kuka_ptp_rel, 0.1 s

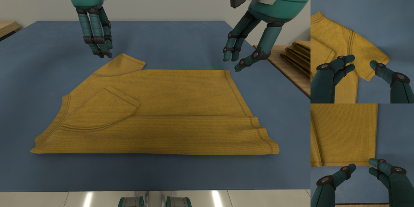R joints 67 60 -62 107 80 -87 60, 429 -212 72, -2 1 -100, 100 0 -2, 27, tips 0 -23 146, 12 22 147, -12 22 147. L joints 72 43 -60 88 -104 93 57, 489 142 73, -4 1 -100, 100 1 -4, 32, tips 0 25 145, 12 -24 147, -12 -24 147. Torso joints 483. Base. Head 0 55. Camera 180 0 228, 57 0 -82, 0 -100 0

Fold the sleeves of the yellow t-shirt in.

R: PTP_REL {A1 0.08, A2 -1.23, A3 -0.31, A4 -2.51, A5 -0.45, A6 0.41, A7 -1.34}
L: PTP_REL {A1 0.28, A2 -1.56, A3 -0.50, A4 -3.16, A5 -1.03, A6 -1.35, A7 -1.50}
L: GRIP(32.2)
